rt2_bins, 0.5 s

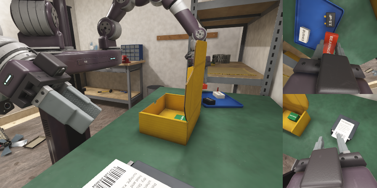R 396 -347 1016, 71 28 -65, 46 -88 12, 44. L 527 274 957, 12 -5 -99, -82 -56 -7, 40. Base. Camera 582 -517 1126, -42 86 -29, 90 43 -2

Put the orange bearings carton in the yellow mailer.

0 128 128 128 128 128 128 134 100 69 143 126 128 192 160 128 128 128
